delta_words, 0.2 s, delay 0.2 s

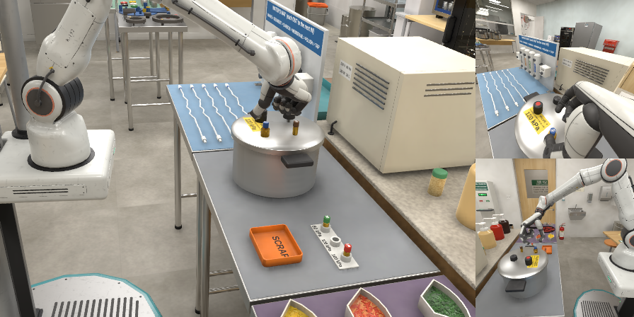R 105 488 1227, -29 88 38, 69 -8 72, 36, tips 22 27 163, 22 106 165, 9 62 105, -14 57 94, -30 55 85. Base. Camera 735, 2 46 89, 100 -5 0

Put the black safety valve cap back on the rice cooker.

R left 1 up 21 away 5 tipnear 15 ccw 8 tipright 15t500500500i500499500m500500499r500500500l500500500
